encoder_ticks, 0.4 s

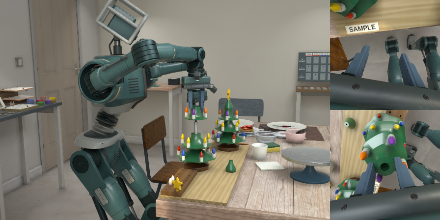R joints 114 28 -101 104 -69 86 -47, 413 -75 279, 0 1 -100, -86 -51 0, 35. L joints 100 51 -100 126 94 -84 55, 356 173 184, 0 0 -100, -33 -94 0, 55. Torso joints 371. Base. Camera 787 -1558 535, -32 93 -18, 95 32 -2
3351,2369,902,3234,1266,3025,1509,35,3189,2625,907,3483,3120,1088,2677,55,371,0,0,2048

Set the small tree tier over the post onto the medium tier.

3340,2371,895,3243,1253,3013,1514,28,3189,2625,907,3484,3120,1088,2678,55,371,0,0,2048
